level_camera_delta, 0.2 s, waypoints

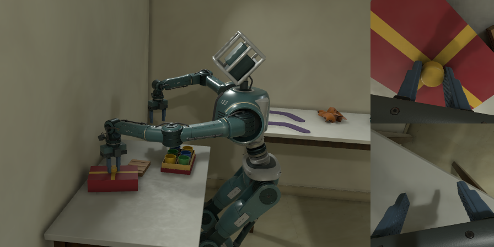R -132 687 2150, 1 100 0, 80 -1 60, 71. L -293 754 1595, 0 100 0, 80 0 59, 31. Base. Camera 829, 1 31 95, 100 -5 0

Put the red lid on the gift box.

L500480500500500500491 B500500500
